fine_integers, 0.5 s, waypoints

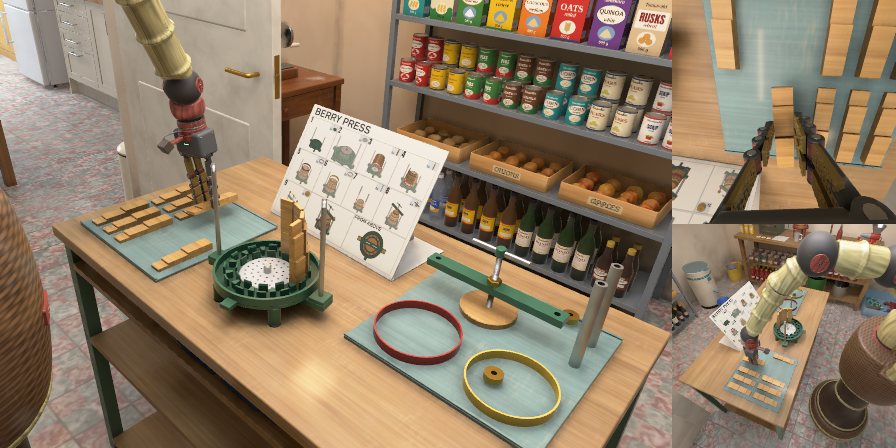R 539 444 73, 13 -3 -99, -48 87 -9, 28. Base. Camera 314 -773 678, 37 79 -48, 91 -40 4
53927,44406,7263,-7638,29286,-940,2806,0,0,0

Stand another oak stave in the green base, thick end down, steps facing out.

55167,39798,11271,-14882,28429,-8216,1811,-1,-2,0
